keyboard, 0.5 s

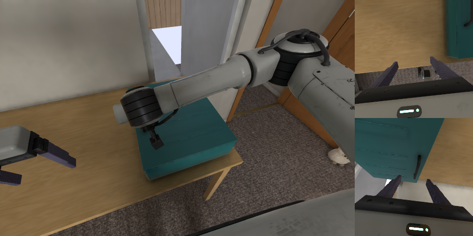R -124 364 358, -24 71 67, -94 0 -33, 88. L -334 359 140, -6 99 16, 94 0 35, 112. Base. Head -14 49. Camera 1338, 0 75 66, 100 0 0

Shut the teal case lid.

R> d80 r59 s18 z11
